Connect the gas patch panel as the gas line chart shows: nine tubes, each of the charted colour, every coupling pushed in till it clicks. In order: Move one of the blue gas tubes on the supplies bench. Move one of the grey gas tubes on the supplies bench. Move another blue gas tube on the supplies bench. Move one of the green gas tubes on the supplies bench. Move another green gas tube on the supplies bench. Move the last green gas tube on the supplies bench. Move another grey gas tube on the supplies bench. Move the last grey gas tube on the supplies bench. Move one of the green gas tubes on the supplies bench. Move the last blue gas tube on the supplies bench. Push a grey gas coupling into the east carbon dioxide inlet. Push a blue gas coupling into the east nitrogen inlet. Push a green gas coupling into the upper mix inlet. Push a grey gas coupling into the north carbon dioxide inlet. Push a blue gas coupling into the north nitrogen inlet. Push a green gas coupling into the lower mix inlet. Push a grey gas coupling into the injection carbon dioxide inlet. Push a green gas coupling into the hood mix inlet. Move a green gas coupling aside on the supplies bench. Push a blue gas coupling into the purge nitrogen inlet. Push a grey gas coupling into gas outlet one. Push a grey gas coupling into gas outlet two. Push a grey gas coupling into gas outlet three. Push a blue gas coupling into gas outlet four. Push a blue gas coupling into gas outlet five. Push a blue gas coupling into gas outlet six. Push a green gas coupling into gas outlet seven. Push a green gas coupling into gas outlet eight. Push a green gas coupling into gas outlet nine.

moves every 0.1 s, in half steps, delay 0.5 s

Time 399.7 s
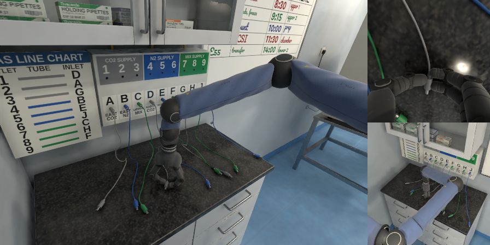C528 R491659401499600493600500494005t500485657i515510660m485515660e592532421

R450412476476548523500t500516491i500485492m500484492e553510522
R434432469465564530500t500517490i500484491m500483491e568550533
R428442470455572532500e570578535
R429438472449574529500e572590532
R434430477442570526500e571592528
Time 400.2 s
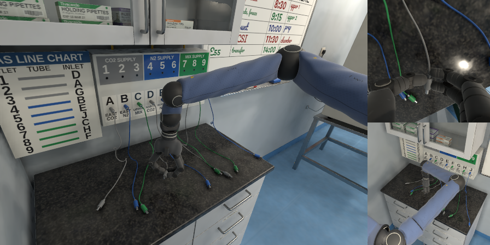C528 R487639400494599489599505485005t500485657i515511660m485515660e597524422

R441424480440566525500
R446418485435564522500
R452416487428560517500
R458410494423554514500
R465406499421548512500
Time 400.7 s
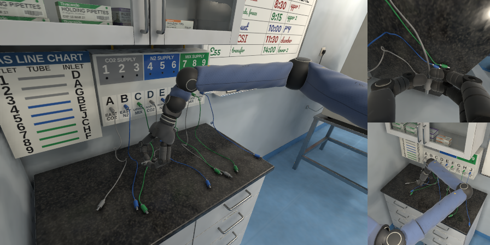C528 R469622392459585468569506428005t500485657i515510660m485514661e614539430

R471400506417544511500e545594499
R478398511414538508500e540592494
R481394518411530506500
R483388528409524504500
R482392540411518504500
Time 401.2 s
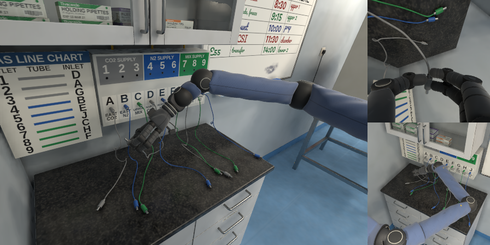C528 R456598389430554453526458413005t500485657i515510660m485514661e627562433

R476394554419512502500
R455414570444506503500
R437438580468502503500e429496490
R434462575e427474493
R443478561t500516491i500485492m500484492e439472492
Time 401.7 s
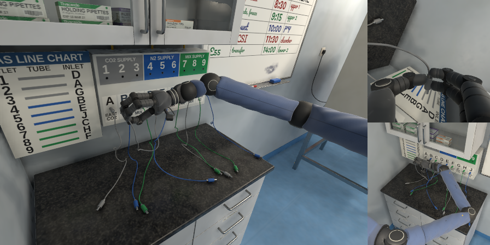C528 R451570396416514448507407464005t500485657i515510660m485514661e631583430

R462488543i500485491m500484491e456482493
R477494527t500515492i500486493m500485492e471486496
R489494515m500486492e485492497
R496496501500502500500t500513493i500488493m500488493e494498499
Ri500488493
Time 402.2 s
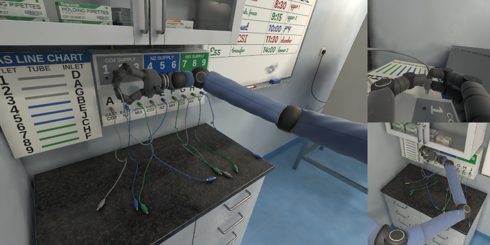C528 R437555415415499447506401491005t500485657i515510660m485514661e616582427

R499498496500502500500m500487493
hold
hold
hold
hold
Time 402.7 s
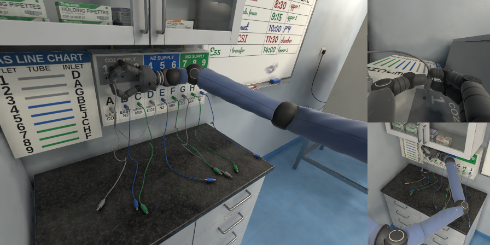C528 R433554419415499448507401491005t500485658i515510661m485514661e612580427

hold
hold
hold
hold
hold
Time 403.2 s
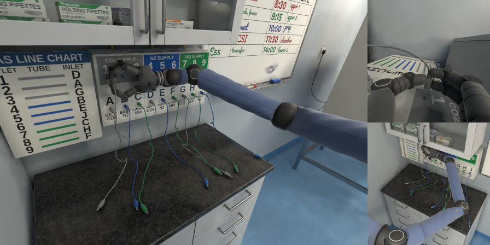C528 R433554419414499448507401491005t500485658i515510661m485514661e612580427

hold
hold
R501498504498500498500
R502498512495500497500
R498498513495500497500
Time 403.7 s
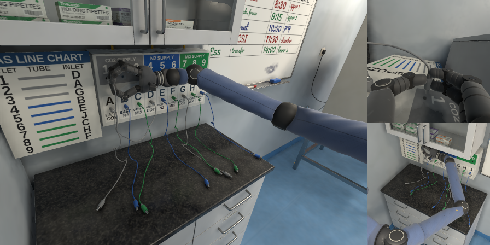C528 R433554419414499448507401491005t500485658i515510661m485514661e612580427

R493496506
R490496500
R492496500
R494496499
R493496497
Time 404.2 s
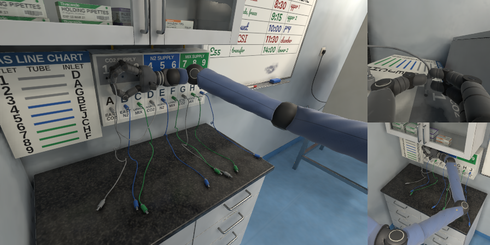C528 R433555421414499449505400493005t500485658i515510661m485514661e612579427

R494496499
R496496501
R498498502
R499498504t500514492
Rt500516491i500486492m500485492
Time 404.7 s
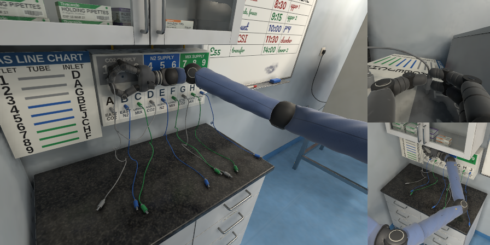C528 R431555422414499448505400494005t500485658i515510661m485514661e609579427

Rt500517490i500484491m500484491
Rt500518489i500484490m500483490
hold
Ri500484490
R497498505
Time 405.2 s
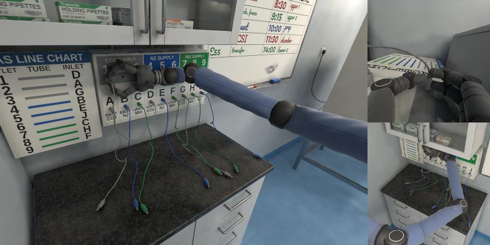C528 R430555423414499448505400494005t500485658i515510660m485514661e609578426

R493498507
R492496510
R493496507
R492498512
R491498514
hold
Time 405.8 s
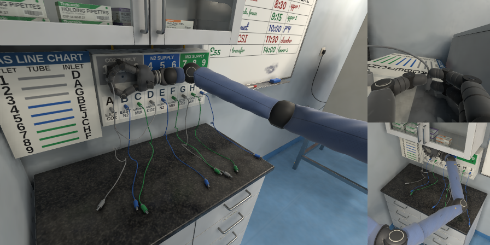C528 R430555424414499448505400494005t500485658i515510660m485514661e608578426

hold
hold
R496498509
R497498507
R496498509
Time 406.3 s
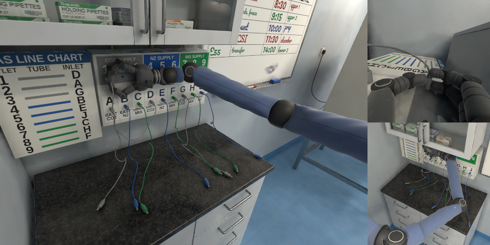C528 R429554424414499448505400494005t500485658i515510660m485514661e606577426

R492498512
R491498514
R489498517
hold
hold
hold
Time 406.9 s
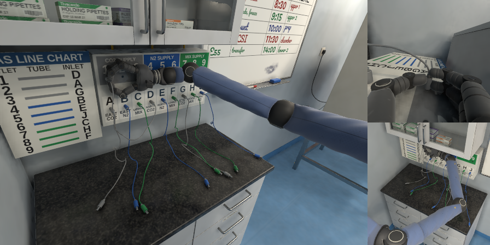C528 R429554424414499448505400494005t500485658i515510660m485514661e606577426

hold
R495498505t500516490i500486492m500485491
R496498503t500507495i500496496m500494495
R498498500t500496500i500508499m500504498
Rt500492501i500511500m500507499
R500496500t500491502i500511501m500507499
R505496495m500507500
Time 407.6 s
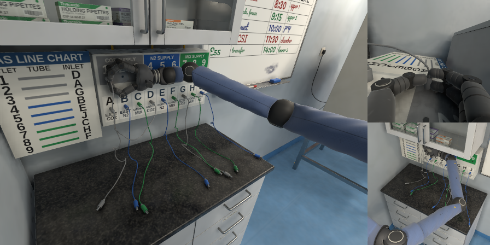C528 R429554425414499448505400494005t500485658i515510660m485514661e606577426

R516494499t500498500i500502500m500506501
R528496498t500501500m500504501
R543498491t500501500i500499500m500500501
R557502478m500498500
R569502459e571528510
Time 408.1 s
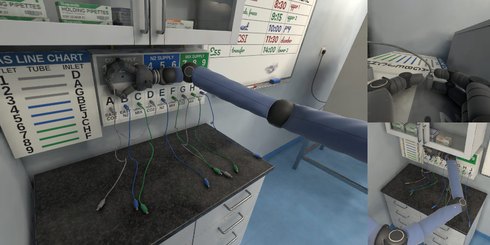C528 R429555425414499449505400493023t500476659i515522660m485521659e607577426

R577506439e584532509
R579510416504498501500e585536505
R571522400512498500500
R539538392533496499500
R506558391553492499500
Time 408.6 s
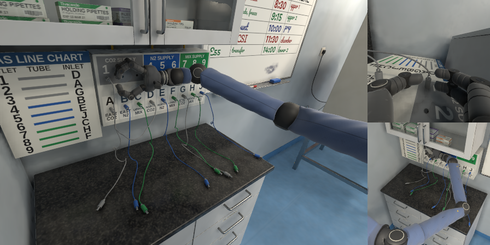C528 R441555422414499449504400493023t500477659i515522660m485523660e620582428

R479570396567488498500
R464578403575484497500
R458582413581478496500
R457584419585472495500e419402502
R458582427584466493500e405394495
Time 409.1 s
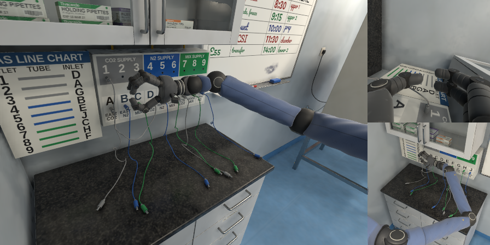C528 R455564398415510449505404472023t500477659i515521660m485522660e635584430

R460580435583460489500
R464576444581454487500
R469572449576450484500
R477566458572446481500
R480562463567440478500
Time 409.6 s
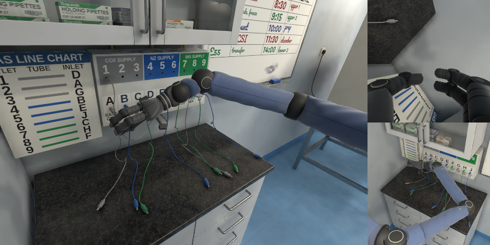C528 R445587377426546452519445419023t500477659i515521660m485522660e617564431

R484558473561436477500
R486556480556436474500
R486552493549438471500
R486548501541442471500
R482552512535446472500
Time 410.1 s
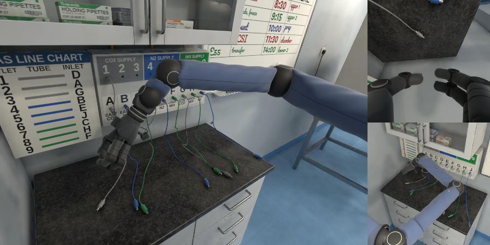C528 R439608365453581465558499418023t500477659i515521660m485522660e586537419

R475560528527452474500
R470558535518466480500
R474548532512482487500
R484530522
R493514507
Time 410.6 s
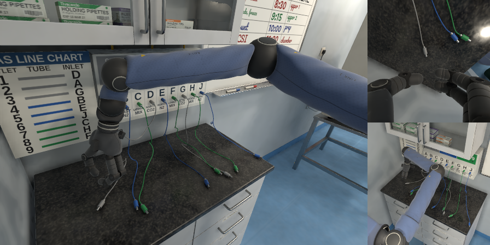C528 R436623366487598485593507464023t500477659i515521660m485522660e555518394

hold
hold
hold
hold
hold
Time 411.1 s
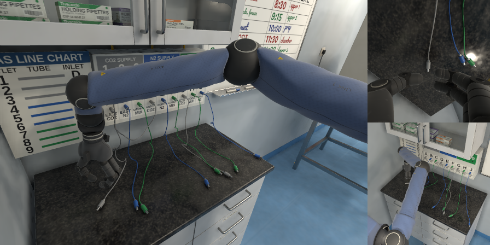C528 R431634373499600493598500480023t500477659i515521660m485522660e540521378

R502500498
hold
hold
hold
R502516498
R502538498
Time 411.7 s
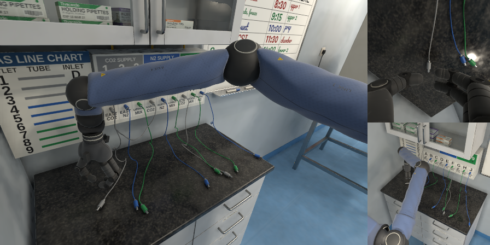C528 R431634373499600493598500480023t500477659i515521660m485522660e540521378

R501562496
R499574496
R501580496
R500574498
R502558498
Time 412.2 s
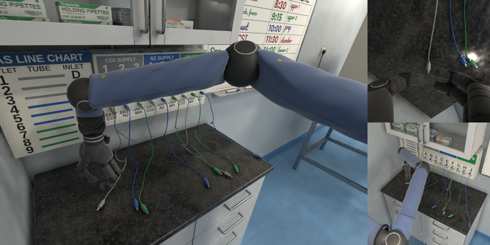C528 R431638373499600493598500480023t500477659i515521660m485522660e540524379

R502542498
R502524498
R501516496
hold
hold
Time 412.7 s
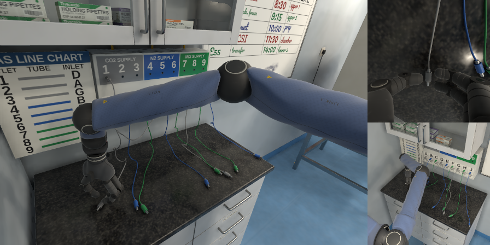C528 R431657373499600493598499480023t500477659i515521660m485522660e538536379

R500500498
hold
Ri500501501
R499500496500498500500
Rt500504500i500497501m500496500
R501500494t500505500i500496501m500495500
